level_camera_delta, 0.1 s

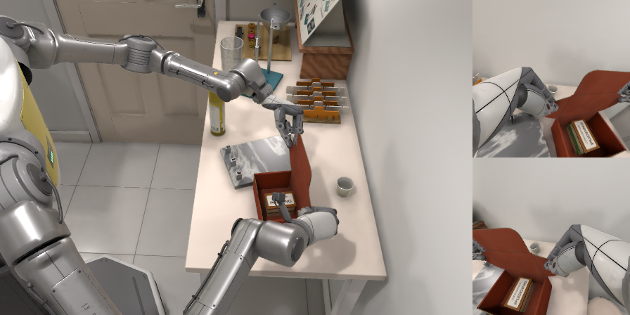R 187 854 596, -6 68 73, 100 0 8, 0, tips 17 44 134, 18 57 135, 6 47 76, -11 43 67. L 160 855 827, 11 68 -72, -99 0 -15, 0, tips 18 -45 134, 18 -57 136, 7 -47 73, -11 -44 65. Base. Camera 1011, 0 74 67, 100 0 0

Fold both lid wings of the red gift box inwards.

R493500500500514500500t501512496i502488495m501500498r500500497 L493500498500485500500t501485495i502514495m500500497r500499497 B500500500
